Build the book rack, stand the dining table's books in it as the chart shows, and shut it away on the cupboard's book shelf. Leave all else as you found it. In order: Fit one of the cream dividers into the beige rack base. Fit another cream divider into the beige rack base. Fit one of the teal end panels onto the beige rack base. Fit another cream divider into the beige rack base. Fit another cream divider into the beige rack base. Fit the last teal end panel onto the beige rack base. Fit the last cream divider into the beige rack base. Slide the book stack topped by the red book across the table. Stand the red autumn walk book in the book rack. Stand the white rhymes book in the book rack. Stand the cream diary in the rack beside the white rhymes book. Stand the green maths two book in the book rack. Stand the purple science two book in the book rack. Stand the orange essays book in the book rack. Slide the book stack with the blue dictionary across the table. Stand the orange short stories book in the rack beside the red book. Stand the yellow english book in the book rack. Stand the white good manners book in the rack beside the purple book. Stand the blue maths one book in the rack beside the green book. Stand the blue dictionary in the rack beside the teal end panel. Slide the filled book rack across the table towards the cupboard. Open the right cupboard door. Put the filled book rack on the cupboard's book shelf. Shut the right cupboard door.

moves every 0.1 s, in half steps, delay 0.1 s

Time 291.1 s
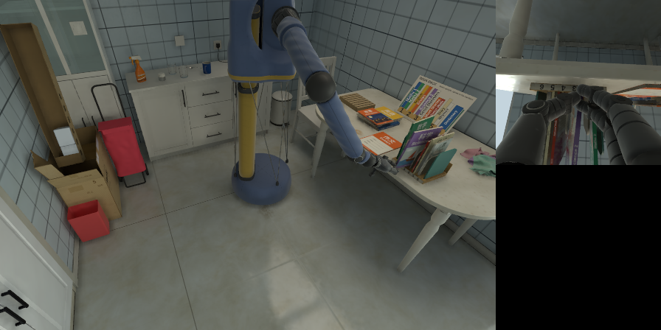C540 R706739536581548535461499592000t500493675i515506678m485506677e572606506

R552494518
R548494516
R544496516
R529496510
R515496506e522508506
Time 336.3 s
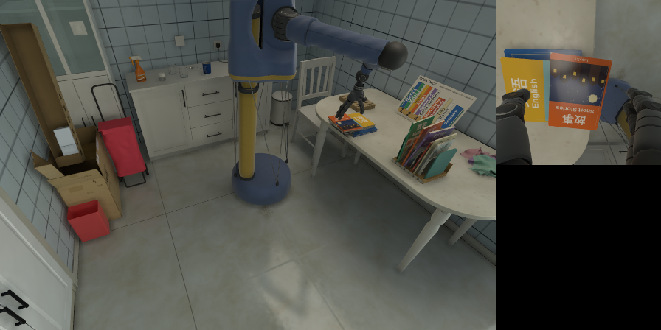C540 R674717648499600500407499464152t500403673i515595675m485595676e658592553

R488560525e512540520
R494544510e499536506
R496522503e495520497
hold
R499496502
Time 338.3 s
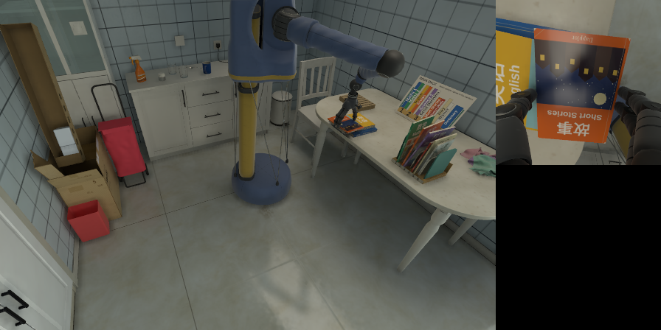C540 R672734653501600500415501448142t500414677i515579678m485578678e660600557

R501498487497462501500
R501500487498460499500e495488493
R499500486500460500500
R499498486500462500500
R499500486499462502500
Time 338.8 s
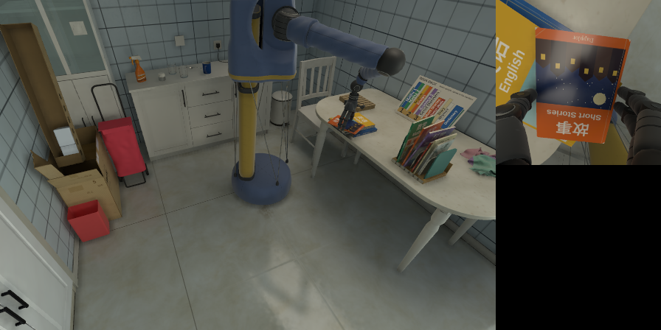C540 R672733649501600500435501424141t500414677i515579678m485577678e659597554

R501500487499460502500
R501500487500460500500
R499500486498462499500
R498500487498466499500e496490495
R499500490499472502500
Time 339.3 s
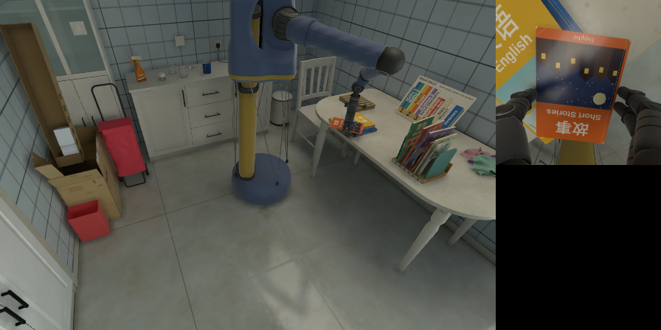C540 R672733645501600500468501405141t500414676i515579678m485577678e656595551

R499500493499480502500
R500500496498486499500
R498500499498492499500
hold
R497500501499498502500
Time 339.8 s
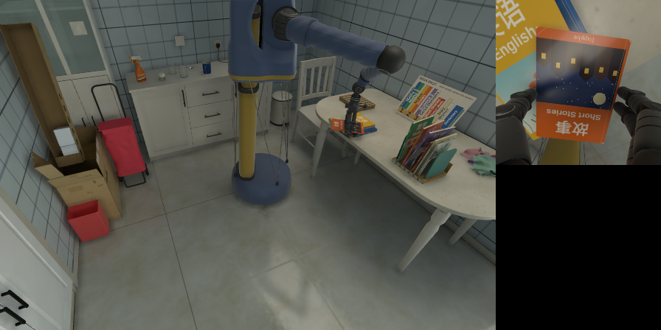C540 R673733643500600501481501402141t500414676i515579678m485577678e656593550

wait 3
Rt500503501i500498500m500499500
Rt500499500i500500501m500500501
Rt500499500i500502500m500502500
Rt500498500i500503500m500503500
Rt500497500i500504500m500504500
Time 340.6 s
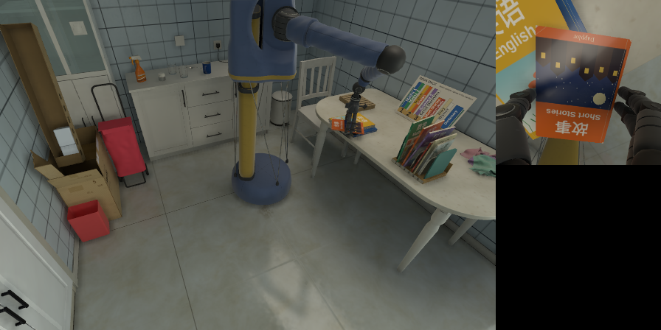C540 R673733643500600501481501402145t500412676i515580678m485578678e656593550

Rt500495500i500508500m500511500
Rt500491497i500512498m500514498
Rt500494498
Rt500498499
hold
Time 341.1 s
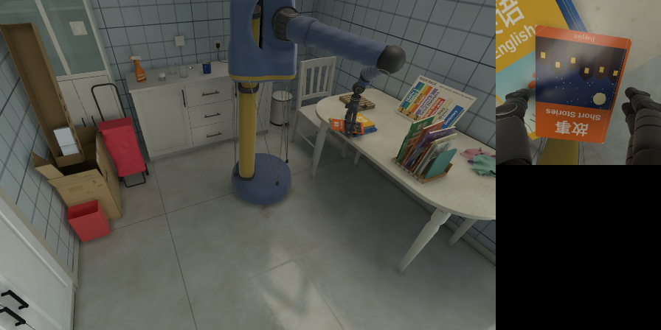C540 R673734643500600500481500402152t500404674i515593677m485593677e656593551

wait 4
R495478502501500498500t500513502i500491502m500491502
R489442499502502497500t500517502i500487502m500488502
R478430494509506492500t500514501m500489501
R467452489518510485500t500509500i500488500m500488500
R456478484522514481500t500506500i500489500m500488500
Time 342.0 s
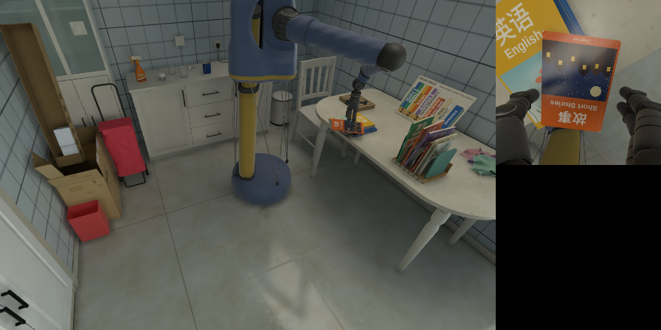C540 R671726642502600502481502402143t500418676i515583678m485584678e651589545

R453488482525516480500t500504500i500489500m500488500e368522400
R453490482526516478500t500504500i500489500m500488500e355518402
R452490484526516478500t500505500i500489500m500488500e348512407
R449492485526516478500t500507500i500489500m500488500e335518414
R451490486526516478500t500509500i500489500m500488500
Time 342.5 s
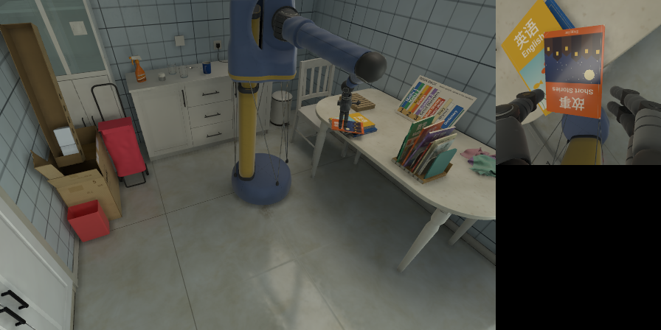C540 R660721638522595523470529409113t500428677i515564678m485563678e620593521

R450492483526516478500t500509500i500489500m500488500
R451490481527516476500t500509500i500488500m500488500
R449490480527516476500t500509500i500488500m500488500
R449492480528516475500t500509500i500488500m500488500
R453492482527516476500t500509500i500488500m500488500
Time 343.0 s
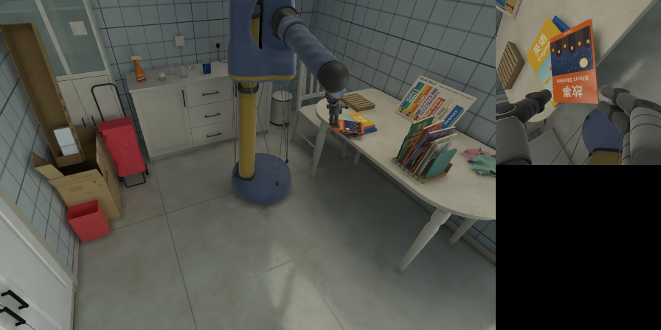C540 R648718634543582538465554423082t500442677i515547678m485545678e580597507

R459494484523514479500t500511500i500488500m500488500
R466494488519510483500t500512500i500487500m500489500
R475496491514508487500t500512500i500494500m500495500
R482498495509506492500t500512500i500495500m500497500
R489498499506504494500t500512500
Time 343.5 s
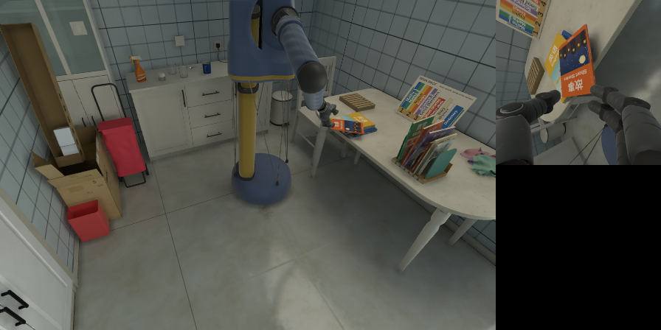C540 R639716630559566546467572439048t500459677i515529678m485529678e561596504

Rt500503499i500495499m500496499
Rt500501500i500499500m500499500
R496498503t500503499i500498499m500498499
Rt500511497i500494498m500494498
Rt500500501i500501500m500501500
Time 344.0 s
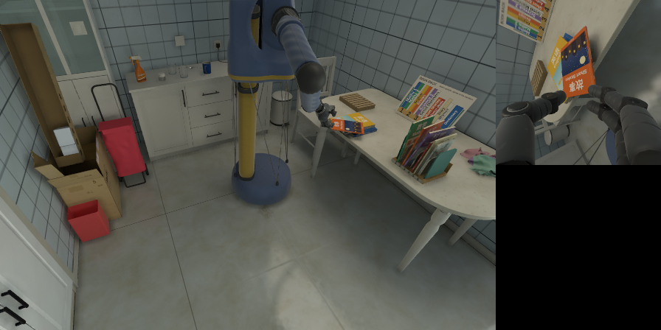C540 R638716629561564547468574442037t500467676i515526678m485526678e560597504

R498502503502502497500t500499501i500501501m500501501
R494516506511508488500t500498501i500504501m500504501
R489528508520516481500t500501500
R484532507524520477500e544582516
R484532507524520477500
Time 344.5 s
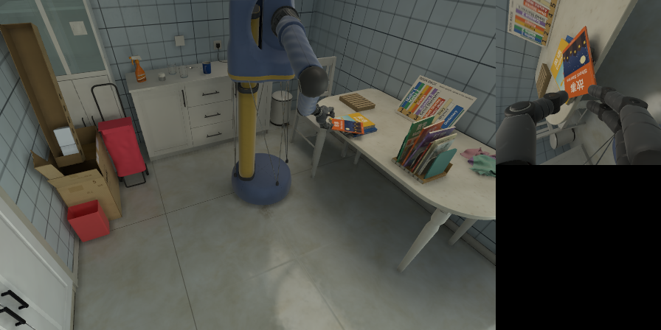C540 R637719630568556548470581449033t500471676i515526678m485527678e565603505

R484532507524520474500
R486532508523520476500
R486532508523522476500
R490532510523522476500
R491530511523520476500
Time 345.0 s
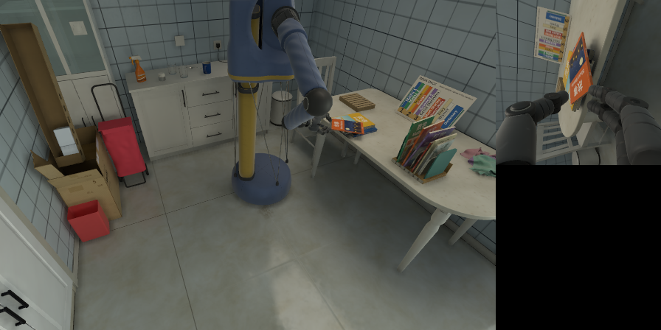C540 R634727631584531545480594473033t500471676i515527678m485527678e575630513

R500526512523520476500e498614556
R514528512521518480500e482600552
R526530515519516483500e466590548
R536528518515514486500e458578543
R543518517510512490500e463558532
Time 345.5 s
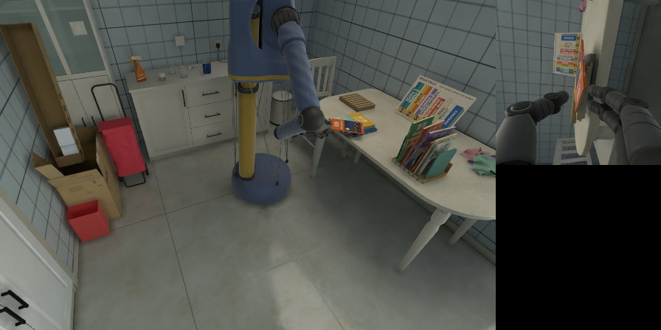C540 R637735634594507535495600494033t500471676i515527678m485527678e573657527

R550510517506508494500e476536523
R553504516e484518512
R544500516e488508505
R525498509e493502501
R507496504
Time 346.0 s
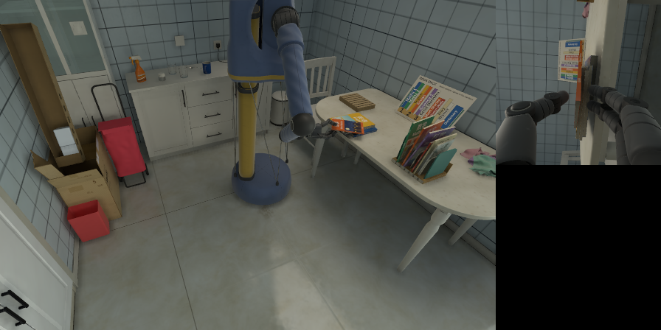C540 R649738638596499530501600499033t500471676i515527678m485527678e567667532

hold
Rt500504500i500495500m500496500
hold
Rt500504500i500495500m500496500
Rt500504500i500495500m500496500
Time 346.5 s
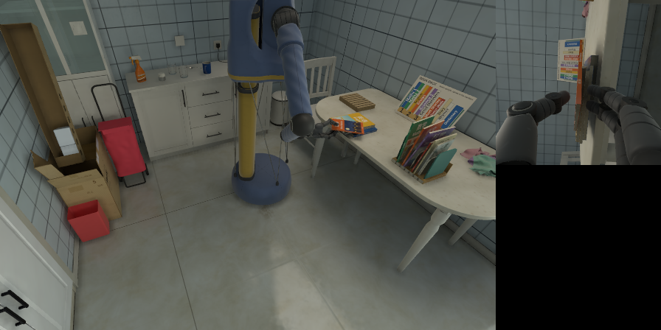C540 R650738638596500530500600499027t500474676i515524678m485525678e567667532

Rt500504500i500495500m500496500
Rt500504500i500495500m500496500
Rt500504500i500495500m500496500
Rt500504500i500495500m500496500
Rt500504500i500495500m500496500
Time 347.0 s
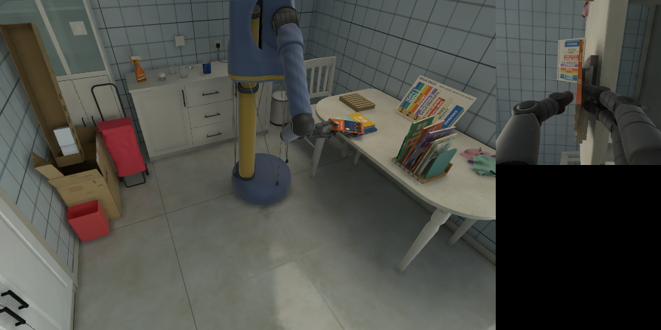C540 R650738638596500530500600499015t500480676i515517678m485519678e567666532

Rt500504500i500495500m500496500
Rt500504500i500495500m500496500
Rt500504500i500500499m500496500
Rt500499500i500500499m500496500
Rm500496500
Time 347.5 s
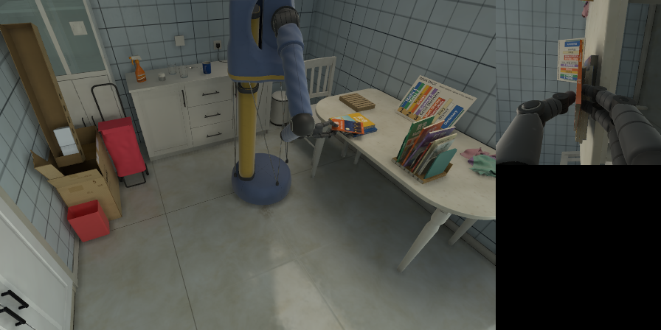C540 R650738638596500530500600499005t500485677i515512679m485513678e567666532

Rt500503499i500498499m500499499
Rt500512496i500492497m500493497
Rt500519492i500486494m500487494
Rt500521490i500483493m500484493
hold
Ri500483493m500484493
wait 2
R502472501506500515500e476466473
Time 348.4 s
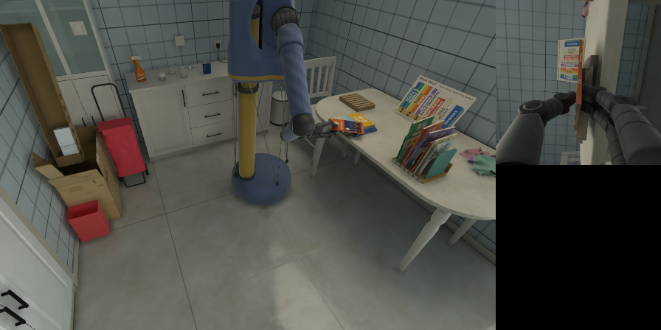C540 R650738638596500530500600499001t500487676i515511677m485511677e567666532

R505446498509500528500e472430448
R508430498510500535500
R512430500511500538500
R517432498511500538500
R521434496510498535500
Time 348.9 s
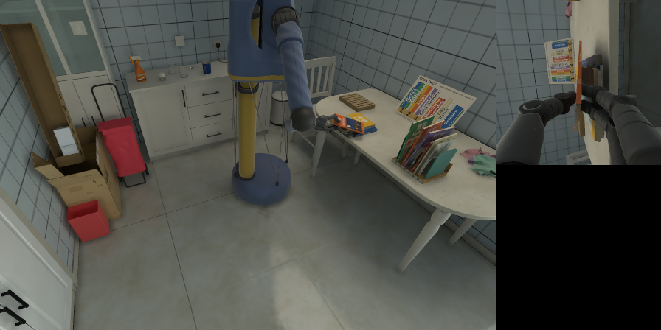C540 R652726637593521529477597506001t500487676i515511678m485511677e564651522

R524436495510498535500
R526438494512498536500
R530440492512498536500
R533444491510498535500
R534450492509498533500
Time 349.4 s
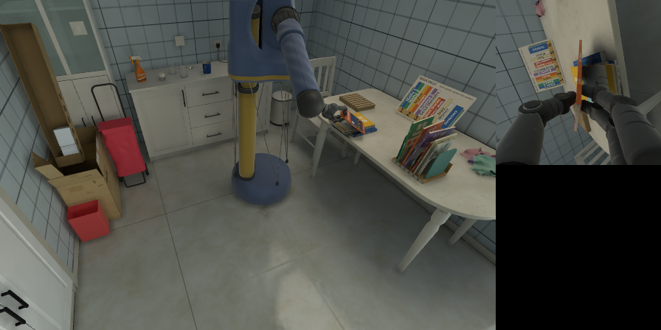C540 R659712636582547533446583514001t500487676i515511678m485511677e566625511

R534456492508498530500
R535460490508500530500
R536464488508500530500
R536466488508498530500
R542466487508498530500
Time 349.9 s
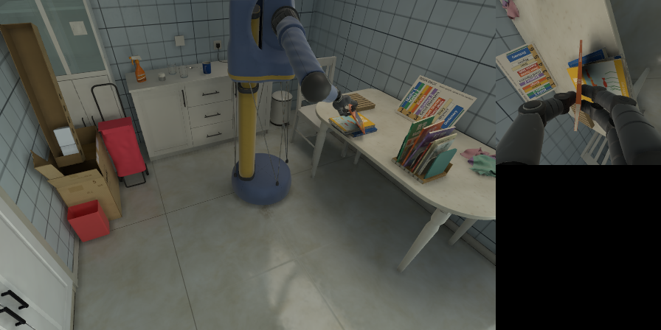C540 R666702634568563537428567520001t500487676i515511678m485511677e568606506

R548466488508500534500
R554468487509500537500
R557468484511500538500e563486510
R559468485511500538500e568490513
R563464485511500541500
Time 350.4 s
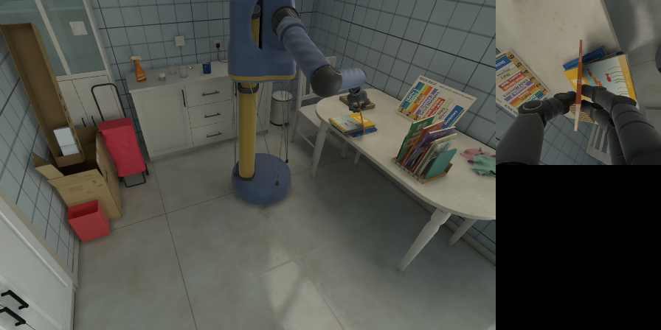C540 R679695630546578543411539524001t500487676i515511678m485511678e578601507

R547466485512504536500
R518474485512512527500
R485480482511522518500
R458486481511530509500
R445490480513534505500
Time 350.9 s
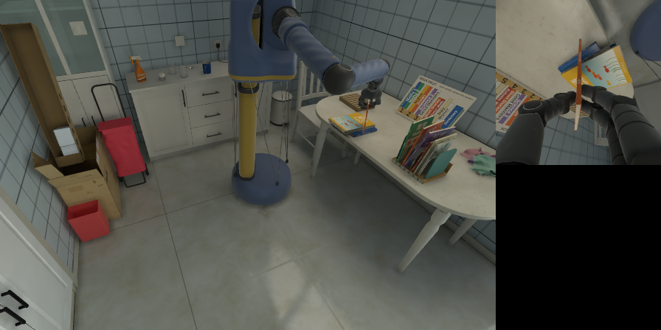C540 R687689625527583549407511534001t500487676i515511678m485511678e587599508

R444492477513536505500
R451494472513534505500
R458498465512534502500
R468500443511530501500
R477504418507524499500
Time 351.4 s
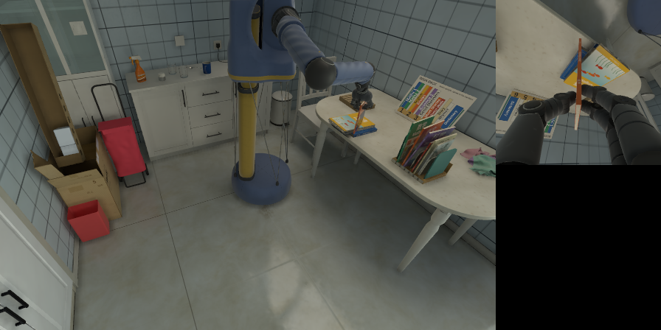C540 R674687618539579547422502562001t500487676i515511677m485511678e566592504

R490508400505518498500
R498512393503516499500
R506512391503514499500
R509512395504514497500
R509510395504516497500
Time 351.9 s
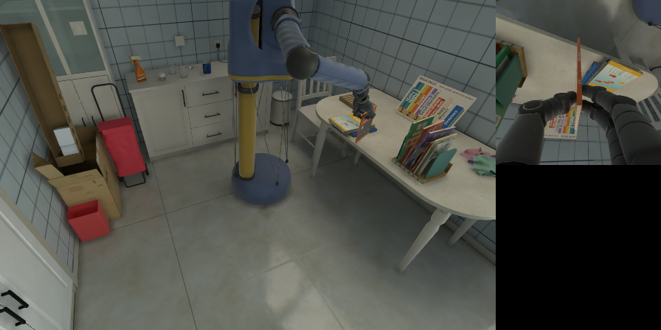C540 R672690595546578543433498574001t500487676i515511677m485511678e548581503

R505510393503516499500e461482503
R506510396501516498500
R506510396501516498500
R506512396503516499500
R512510394504516497500
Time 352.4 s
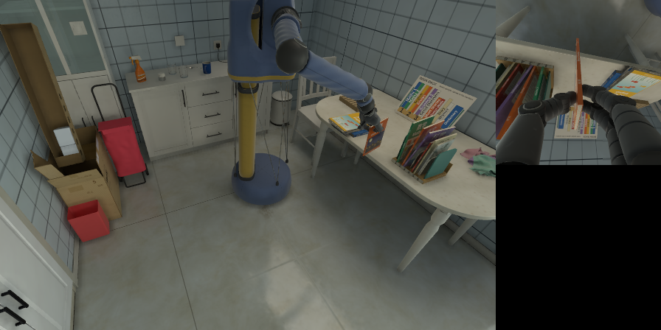C540 R676694564552576538444496583001t500487676i515511677m485511678e538575503

R517506397502516497500
R525504399502516497500
R529500408503514495500
R529498424503512495500
R523496444500510496500
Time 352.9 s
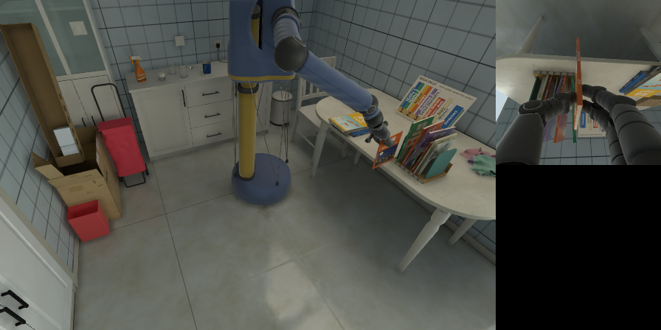C540 R682697537558574534456494590001t500488676i515511677m485511678e537574504

R514494462499508497500
R508494477
R504494489
R500496496499502497500
hold
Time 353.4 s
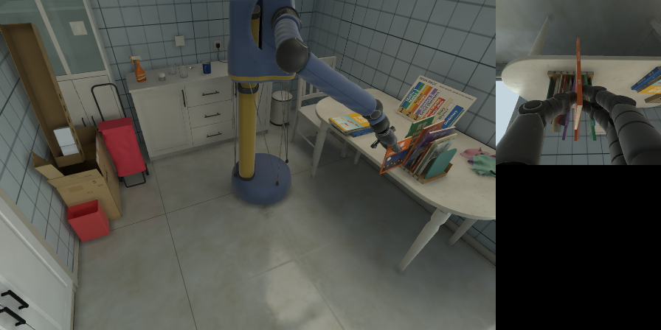C540 R686697527561573531461494592001t500488676i515511677m485511678e539575503

R498496503
hold
hold
hold
R503512479506498494500
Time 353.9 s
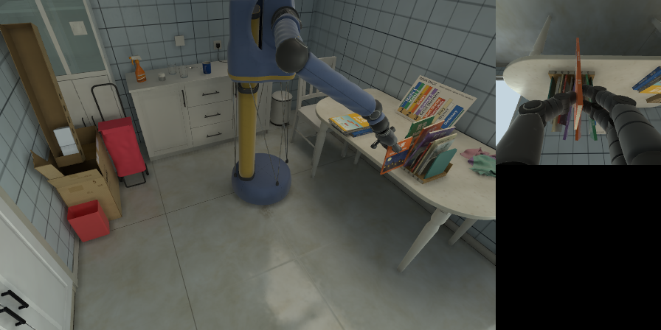C540 R686697526562572530461495592001t500488676i515511677m485511678e539575503

R506530457513498489500
R511540449515496486500
R515536458513496485500
R529518482509498489500
R539502508
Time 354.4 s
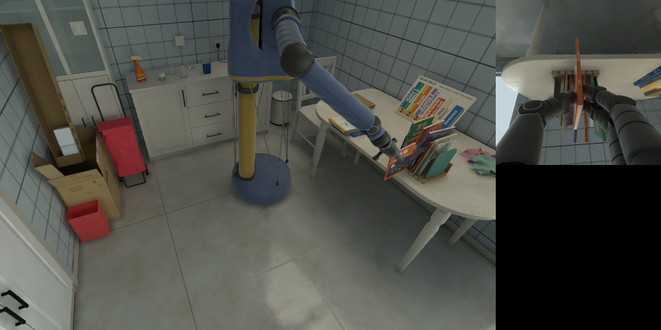C540 R690705517567564538458489590001t500488676i515511677m485511678e544580503

R543494522
R538494522
R531492518500502500500
R530490517
R532488520
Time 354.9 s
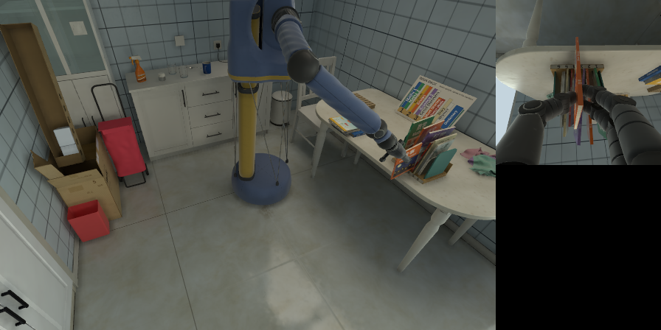C540 R700705520568562539458488590001t500488676i515511677m485511678e550585503

R536484522
R542480524
R546480524497500505500
R553478523493498517500
R559472522490498526500e570522505
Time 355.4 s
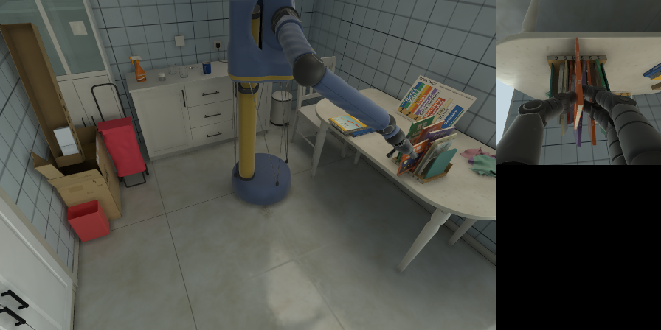C540 R710703526567563539458488590001t500488676i515511677m485511678e557589503

R558472523488498530500e587520508
R555474524488500530500
R545484523489498524500
R529494514495500513500
R510498506497500505500
